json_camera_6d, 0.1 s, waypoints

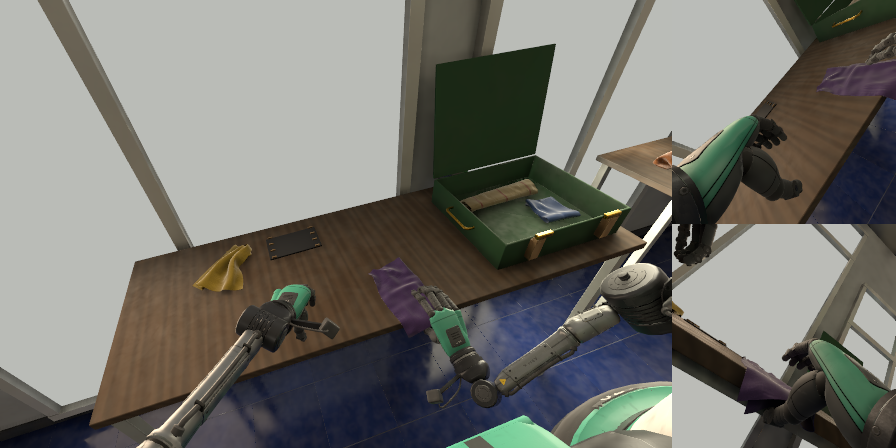R 214 217 795, -27 -16 95, -23 -95 -23, 80, tips 15 0 125, 21 94 126, 4 94 125, -12 95 122, -28 96 107. L -66 210 702, 11 65 75, -12 76 -64, 65, tips 15 -7 124, 21 -86 125, 4 -86 125, -12 -87 122, -28 -90 109. Base. Camera 700, -8 -77 -63
{"right": {"position": [0.214, 0.217, 0.795], "rotation": [-0.935, 0.281, -0.216, -0.231, -0.946, -0.229], "gripper": 0.080, "thumb": [0.015, 0.000, 0.125], "index": [0.021, 0.094, 0.126], "middle": [0.004, 0.094, 0.125], "ring": [-0.012, 0.095, 0.122], "little": [-0.028, 0.096, 0.107]}, "left": {"position": [-0.066, 0.210, 0.702], "rotation": [0.987, 0.026, -0.161, -0.124, 0.759, -0.639], "gripper": 0.065, "thumb": [0.015, -0.007, 0.124], "index": [0.021, -0.086, 0.125], "middle": [0.004, -0.086, 0.125], "ring": [-0.012, -0.087, 0.122], "little": [-0.028, -0.090, 0.109]}, "base": [0.000, 0.000, 0.000]}

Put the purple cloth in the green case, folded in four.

{"right": {"position": [0.214, 0.210, 0.779], "rotation": [-0.935, 0.281, -0.216, -0.231, -0.945, -0.230], "gripper": 0.079, "thumb": [0.015, -0.001, 0.125], "index": [0.021, 0.095, 0.126], "middle": [0.004, 0.093, 0.125], "ring": [-0.012, 0.094, 0.122], "little": [-0.028, 0.096, 0.107]}, "left": {"position": [-0.066, 0.210, 0.702], "rotation": [0.987, 0.026, -0.161, -0.124, 0.759, -0.639], "gripper": 0.065, "thumb": [0.015, -0.006, 0.124], "index": [0.021, -0.086, 0.125], "middle": [0.004, -0.086, 0.125], "ring": [-0.012, -0.087, 0.122], "little": [-0.028, -0.090, 0.109]}, "base": [0.000, 0.001, 0.000]}
